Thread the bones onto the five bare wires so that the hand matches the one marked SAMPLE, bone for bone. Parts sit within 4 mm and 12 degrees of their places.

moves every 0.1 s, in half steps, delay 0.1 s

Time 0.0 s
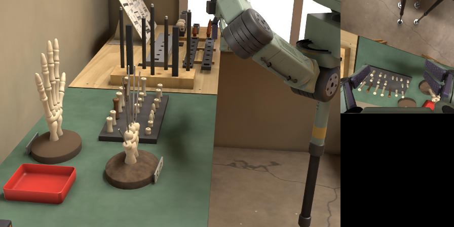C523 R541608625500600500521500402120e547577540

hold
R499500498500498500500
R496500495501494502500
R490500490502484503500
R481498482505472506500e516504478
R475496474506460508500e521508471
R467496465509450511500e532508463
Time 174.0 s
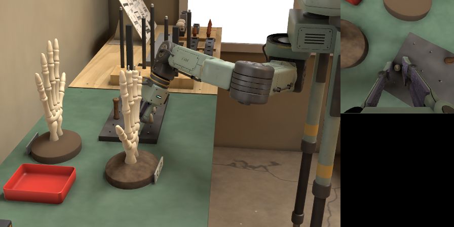C523 R476663591457588482461500592020e549603525

hold
hold
R500498500
R500484500
R500466500
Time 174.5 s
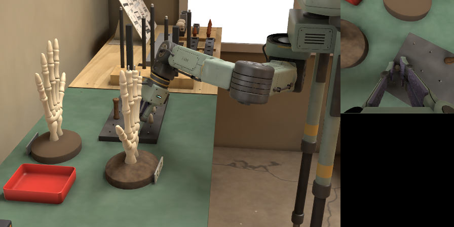C523 R476663591457588482461500592013e549602525

R500446497
R499428496502502499500
R496410495502506499500
R494396492500510500500
R492392486500510500500
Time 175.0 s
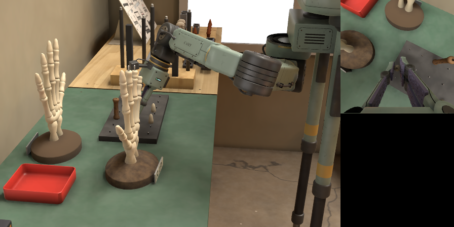C523 R476647590456588483463499593013e553596526

R491392482503510500500
R489394476503512500500
R485392468501512502500
R485396461500512500500
R484400457502512499500
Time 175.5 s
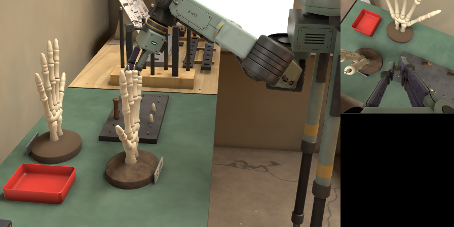C523 R473618585455589489473498596013e558588526

R482404448503512500500
R482410441501512502500
R482416428500512500500
R483426420500512500500
R488444407501512502500
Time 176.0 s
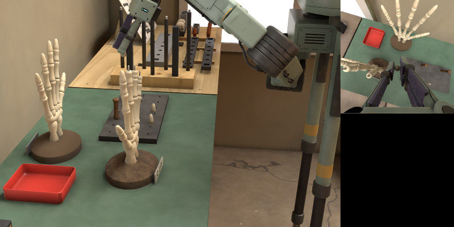C523 R469594572454589496483496599013e560584528

R494458398501510502500
R505482399500508500500
R514504410500506500500e521526481
R519518430498504501500e526532477
R519520450
